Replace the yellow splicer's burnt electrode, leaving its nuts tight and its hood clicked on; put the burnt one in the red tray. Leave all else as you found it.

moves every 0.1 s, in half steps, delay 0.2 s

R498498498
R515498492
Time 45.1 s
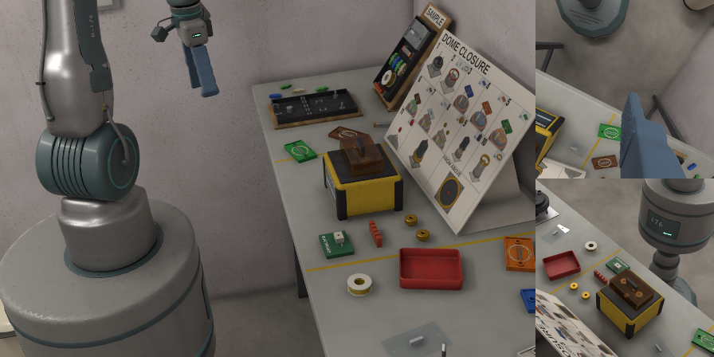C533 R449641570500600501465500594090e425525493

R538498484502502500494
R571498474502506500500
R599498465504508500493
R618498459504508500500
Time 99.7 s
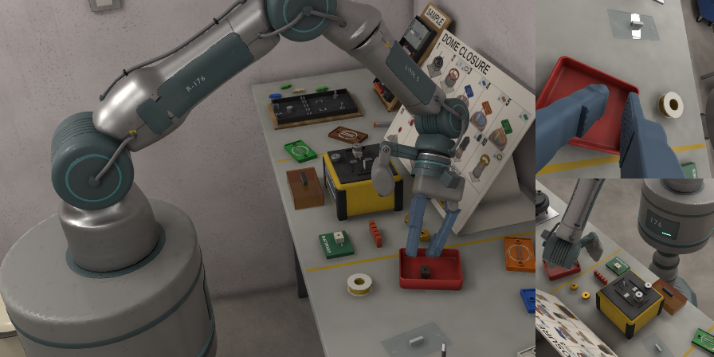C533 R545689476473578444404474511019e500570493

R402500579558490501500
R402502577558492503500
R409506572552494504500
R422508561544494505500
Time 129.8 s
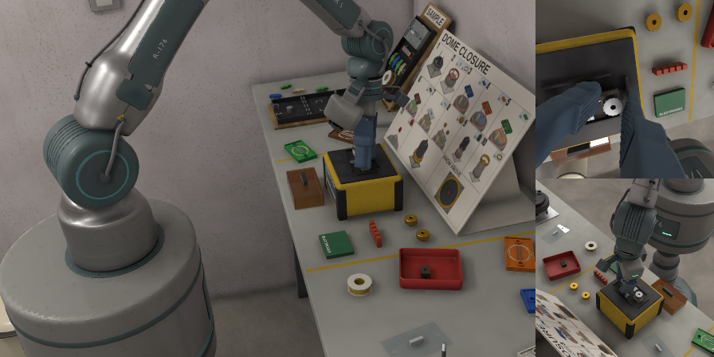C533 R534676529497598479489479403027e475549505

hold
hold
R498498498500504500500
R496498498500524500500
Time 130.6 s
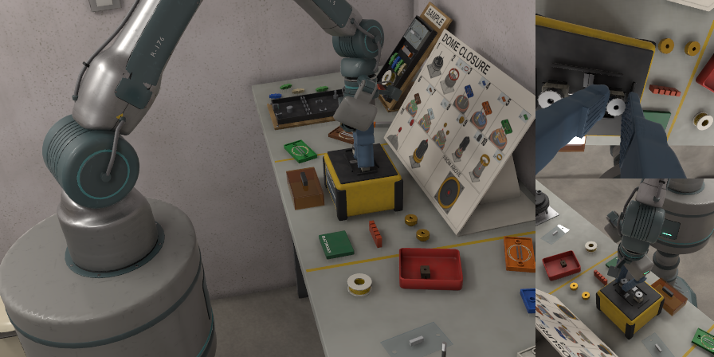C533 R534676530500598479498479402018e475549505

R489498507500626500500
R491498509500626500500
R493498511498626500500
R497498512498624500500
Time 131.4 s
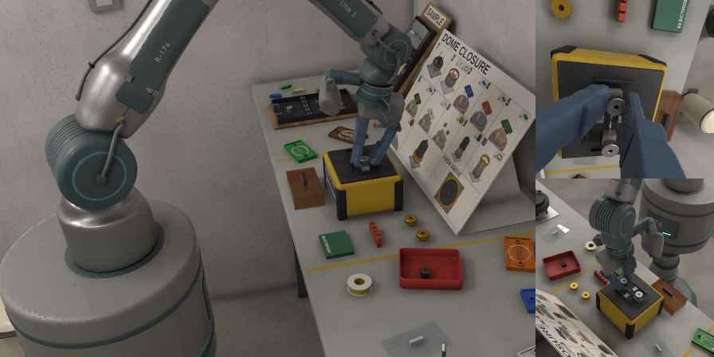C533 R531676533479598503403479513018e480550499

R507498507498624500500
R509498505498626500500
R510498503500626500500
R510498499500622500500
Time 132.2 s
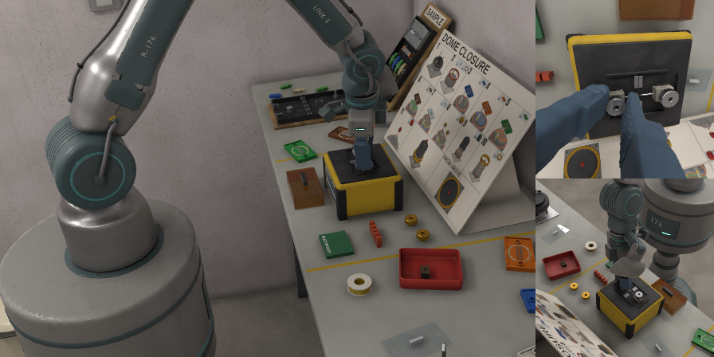C533 R535676536506598520529479593018e473543494

R503498492500592500500
R503498490500592500500
R501498490500594500500
R499498488500598500500
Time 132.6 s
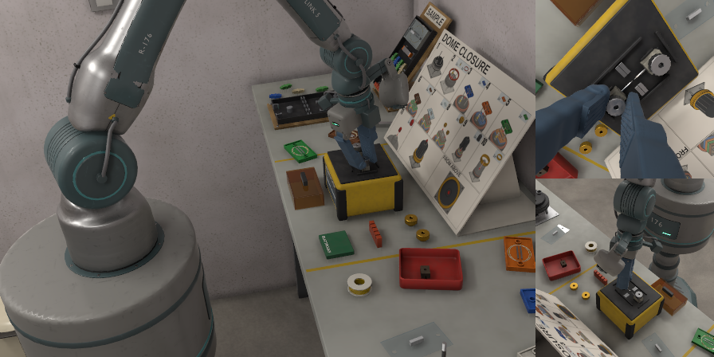C533 R537676535517598511581479554018e470541497

R497498488500600500500
R497498490500590500500
R497498492500572500500
R497498494500546500500
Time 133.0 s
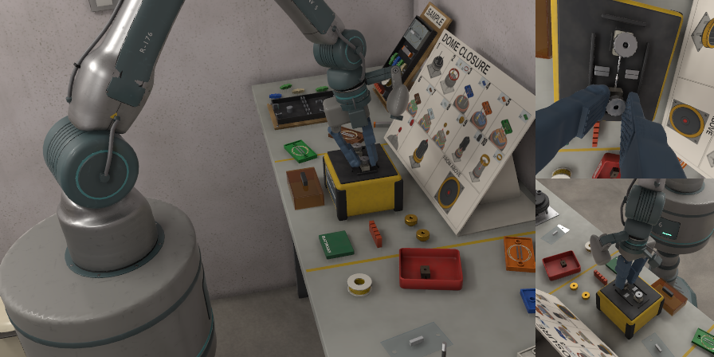C533 R537676533521598498597479492018e469542500

hold
hold
hold
R498498498500500500510
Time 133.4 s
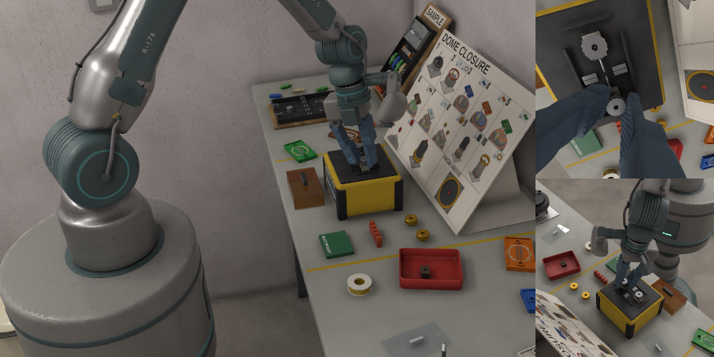C533 R537676532519598491589480458018e470543502

R498498498500500500509
hold
hold
R498498500500492500500
R502498502500464500500
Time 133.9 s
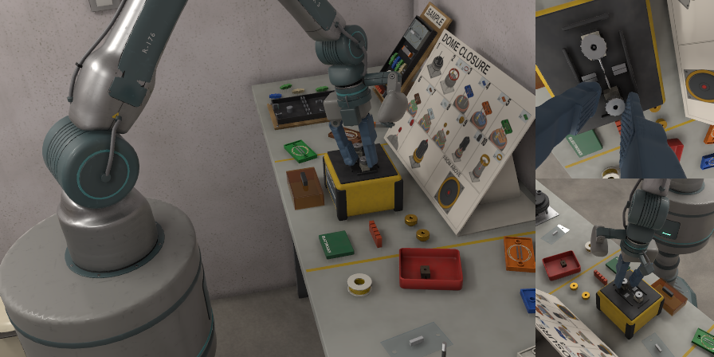C533 R537676532519598492589480458027e470543502

R505498505500436500500
R505498507500416500500
R503498508502408500500
R497498510502406500500
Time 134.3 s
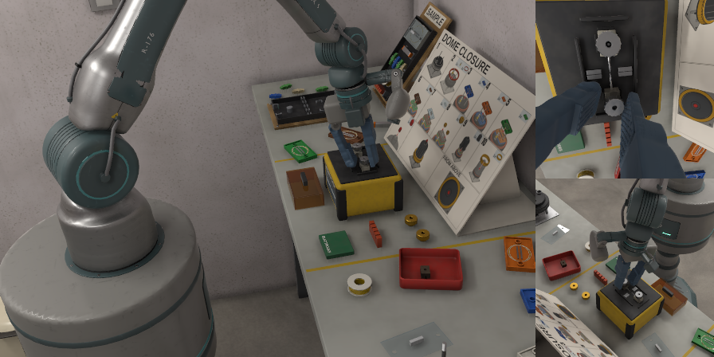C533 R538676533520598498598480494027e470543500

R495496511502406500500
R493496509502406500500
R493498509502404500500
R489498507502402500500
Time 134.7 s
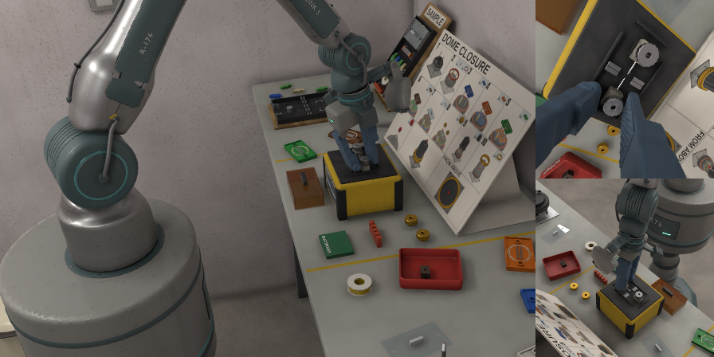C533 R537676535518598510585480548027e470542498

R487498507502398500500
R485496504502390500500
R484498502502382500500
R484496500502378500500
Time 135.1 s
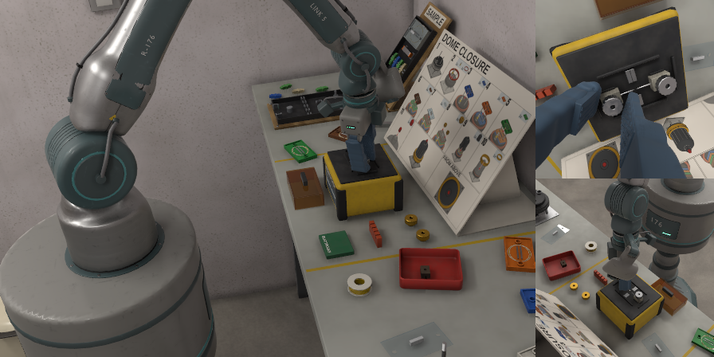C533 R536676536507598519536480591027e473543495

R482498496502376500500
R483498492502374500500
R485498488502372500500
R487498486500374500500
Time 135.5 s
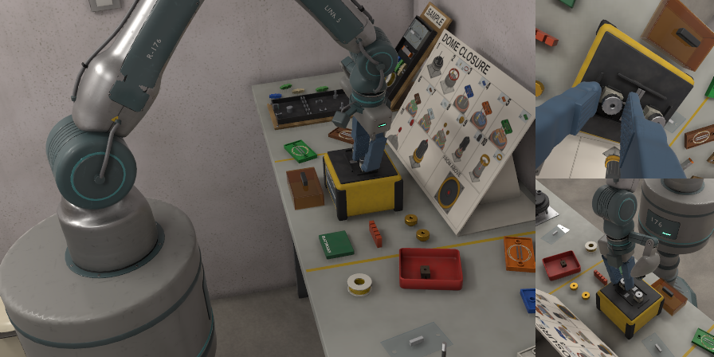C533 R532676536489598517445479581027e478546496

R492498485500374500500
R492498483500374500500
R498498484500374500500
R500498482500374500500
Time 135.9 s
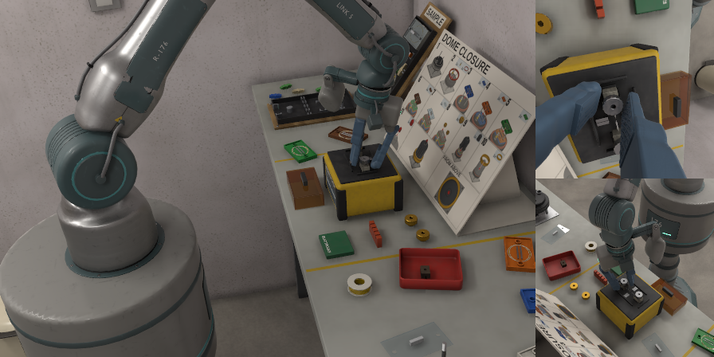C533 R531676534480598504404479520027e480549498

R504498484500374502500
R508498485500376500500
R510498487500376500500
R511496489500374500500
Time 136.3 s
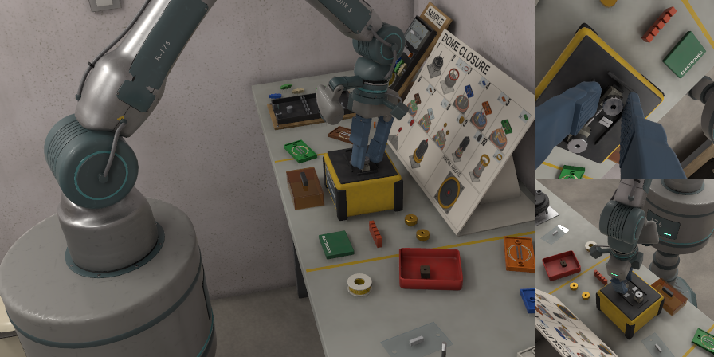C533 R532676531485598486431479431027e479551503

R513496495500382500500
R510498501500406500500
R508498503500438500473
R502498502500470500500
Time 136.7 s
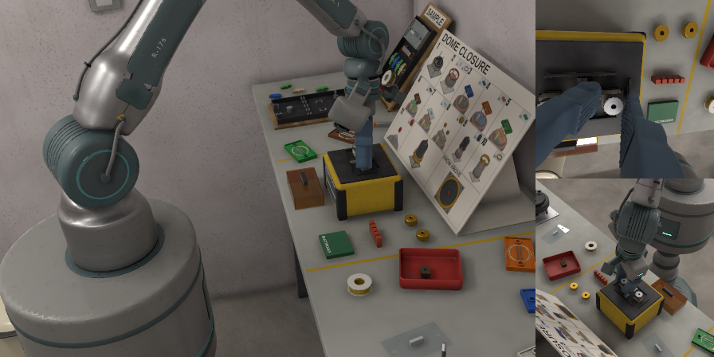C533 R534676530499598479495479402027e476549505

R500498500500490498500
hold
R498498498500510500500
R494496499500536500500
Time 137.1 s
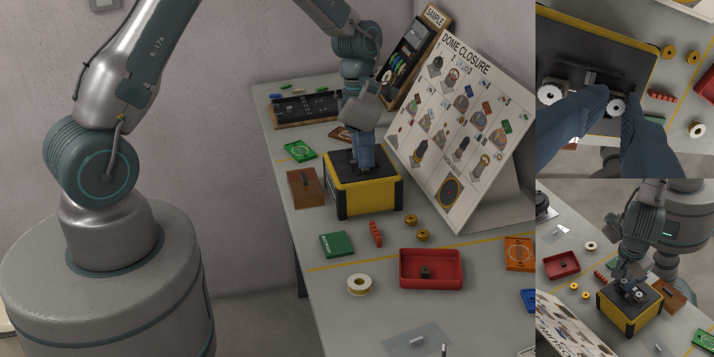C533 R535676530503598479515479403018e474548505

R492496499500566500500
R490498501500596500500
R487496505500616498500
R487496507500626498500
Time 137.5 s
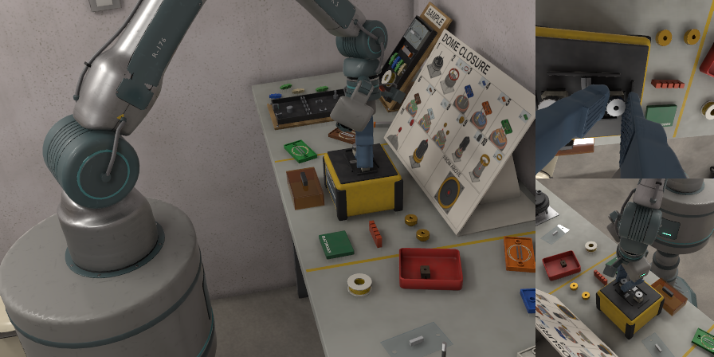C533 R533676530494598480475479405018e477550505

R489496509500626500500
R493496511500626500500
R495496511498626500500
R497496512498626500500
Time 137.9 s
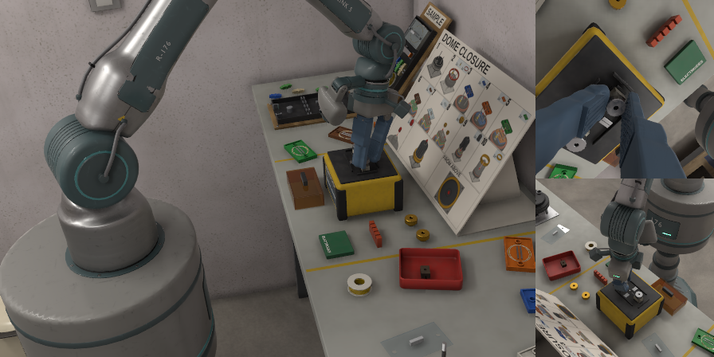C533 R532676532481598492411479458018e480551502

R501496512498626500500
R503496512500626500500
R505496511500626500500
R507496509500624500500
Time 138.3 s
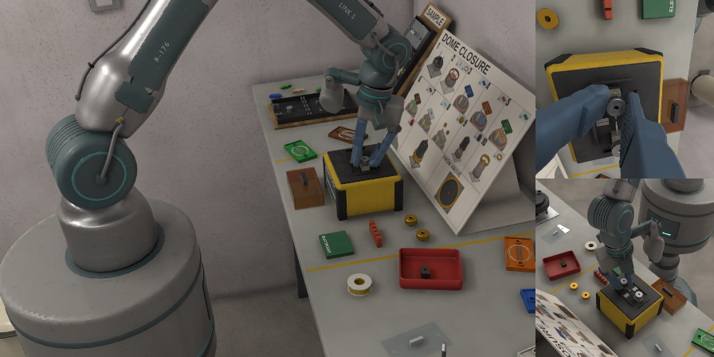C533 R532676534481598509412479542018e480549498

R509496507498624500500
R509496505498626500500
R510498501500624500500
R510498499500620500500
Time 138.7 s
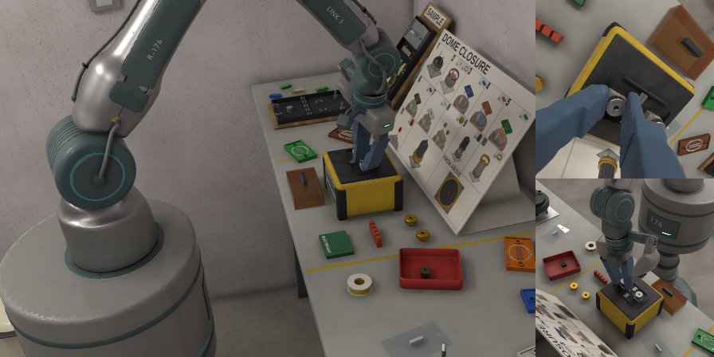C533 R533676536493598519466479592018e477546495

R508498497500614500500
R507498495500606500500
R507498493500598500500
R505498493500594500500
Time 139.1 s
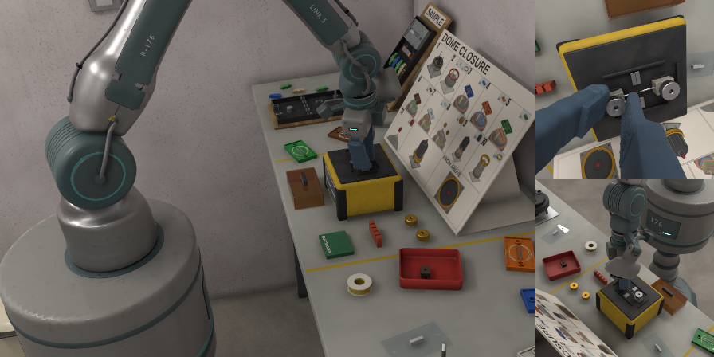C533 R536676535511598518552479583018e472542495

R503498490500594500500
R501498490500594500500
R501498490500596500500
R499498488500598500500
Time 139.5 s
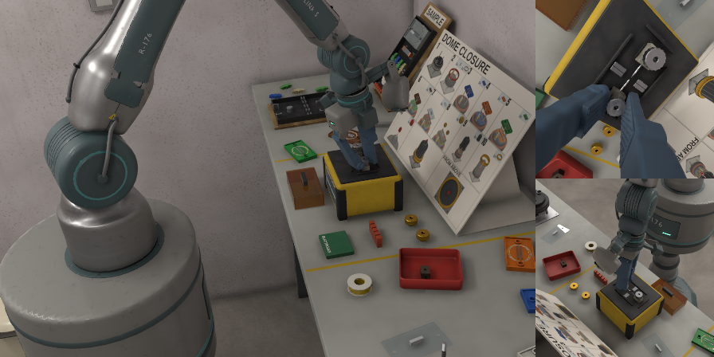C533 R537676534520598507592479534018e470542498

R497498488500596500500
R497498490500582500500
R497498492500562500500
R496498496500534500500
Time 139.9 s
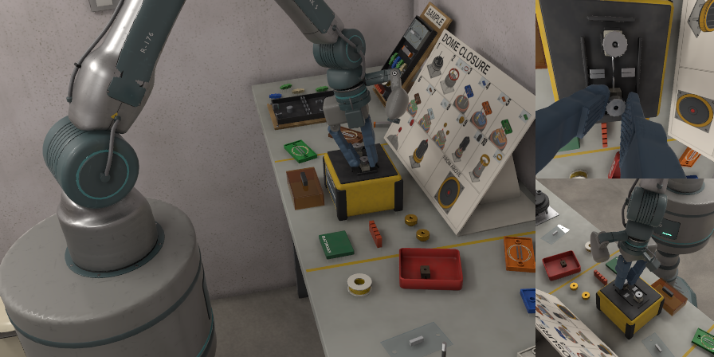C533 R537676532521598496595479478018e469542500

hold
R498498498500502500500
hold
R498498498500500500510
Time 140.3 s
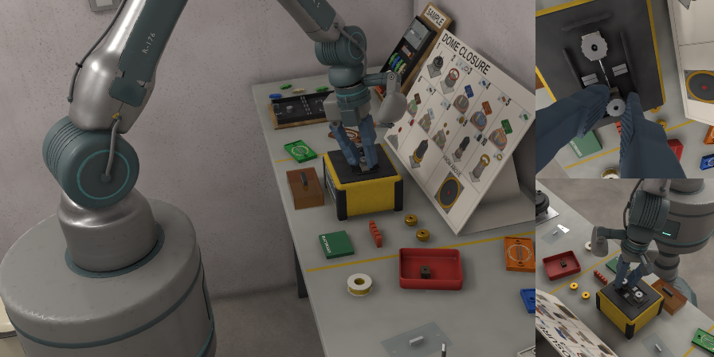C533 R537676532519598492589479459018e470543502

R498498498500500500509
hold
hold
hold
R500498500500482500500
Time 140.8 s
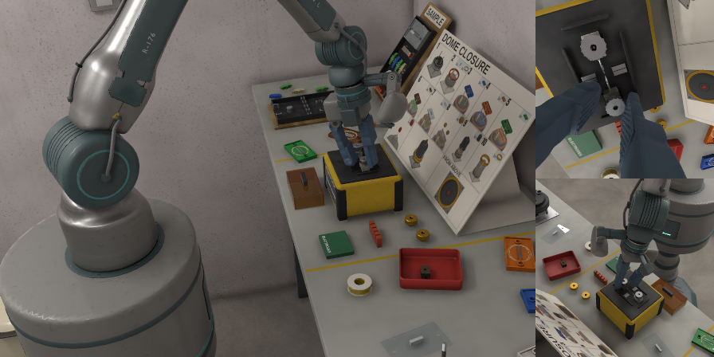C533 R537676532519598492589479458027e470543502

R504496502500454500500
R505496507500426500500
R503496508500412500500
R499498510502406500500
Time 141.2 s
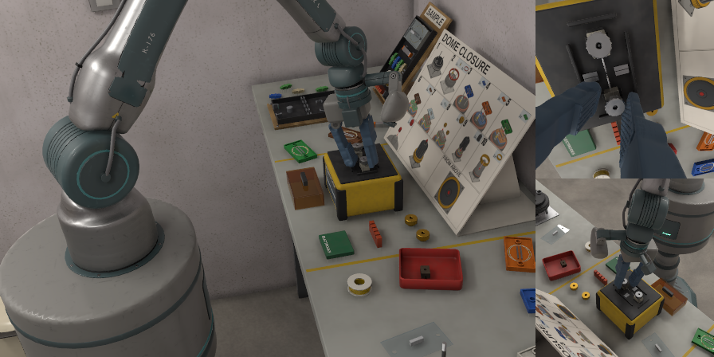C533 R537676532520598494593479471027e470543501

R497498510502404500500
R495498509502404500500
R493496509502406500500
R491496509502404500500
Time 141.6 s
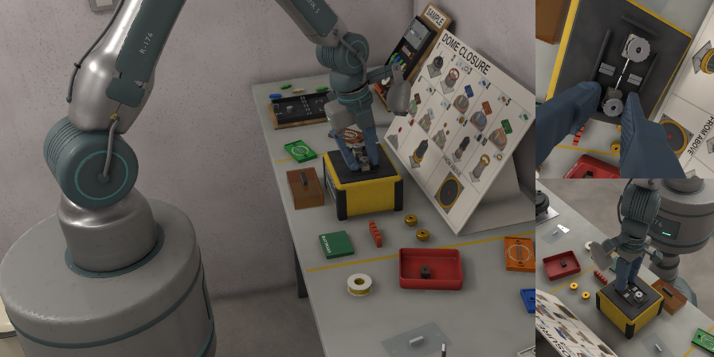C533 R538676534519598507592479532027e470542498

R489496507502402500500
R487498505502396500500
R483498504502388500500
R484498502502380500500
